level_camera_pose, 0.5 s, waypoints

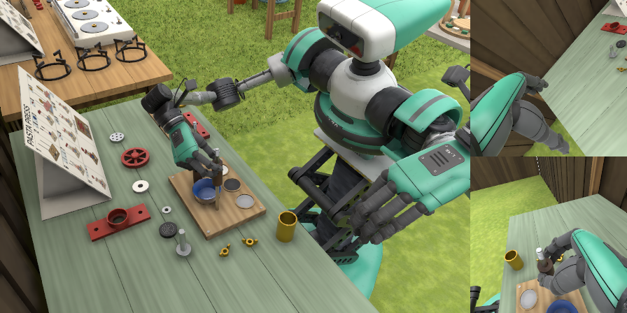R -28 633 672, 71 70 1, 2 0 -100, 20, tips 15 28 124, 24 62 125, 6 63 125, -10 43 56, -22 42 51. L 239 407 334, 0 100 0, 97 0 23, 96, tips 15 12 123, 21 -106 124, 4 -106 125, -13 -107 122, -28 -104 102. Base. Camera 1592, 2 67 74, 100 -3 0
R493658418571570501502500400020t500500500i500500500m500500500r500500500l500500500 L560602334500600500597500523096t500500500i500500500m500500500r500500500l500500500 B500500500

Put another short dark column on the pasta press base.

R493683418572569501502500400006t501512497i499494498m500494498r500499500l501499500 L560602334500600500597500524096
